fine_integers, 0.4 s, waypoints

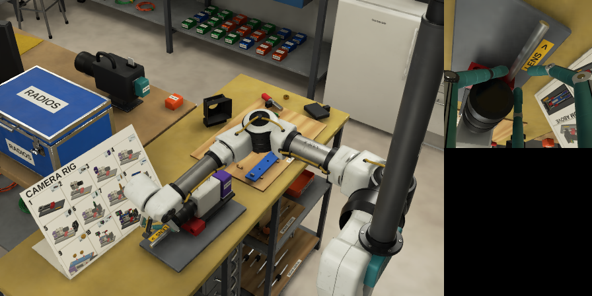R 607 -28 77, 14 -42 -90, 98 -7 18, 33, tips 0 -23 199, 20 11 199, -20 11 199. Base. Camera -165 778 1300, 44 -63 -64, -81 -58 1
60742,-2845,7656,20209,18032,-2550,3317,0,-2350,19936,1952,1140,19925,-1988,1126,19938,0,0,0

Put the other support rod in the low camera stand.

59956,-598,15662,20198,18164,-2084,3324,0,-2371,19941,1933,1133,19909,-1965,1128,19931,4,6,0
